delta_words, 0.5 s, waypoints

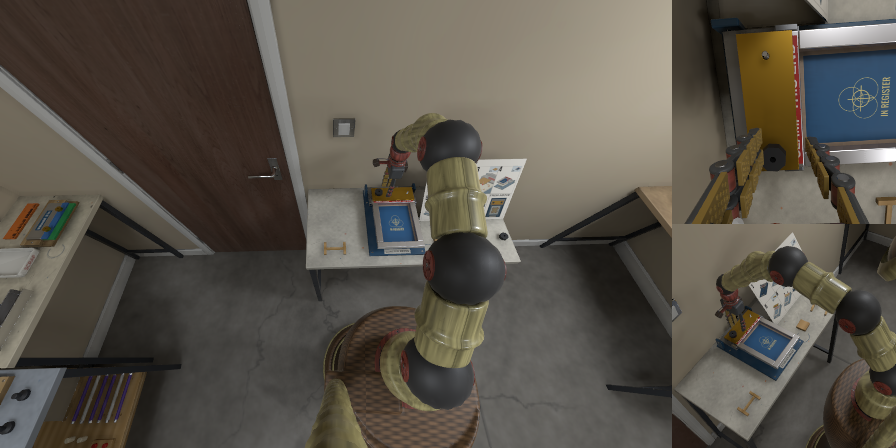R 238 883 673, -1 100 2, 1 2 -100, 49. Base. Camera 1894, 0 88 48, 100 0 0

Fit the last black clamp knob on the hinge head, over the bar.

R right 184 down 9 near 79 ccw 25 tipright 1 B500500500
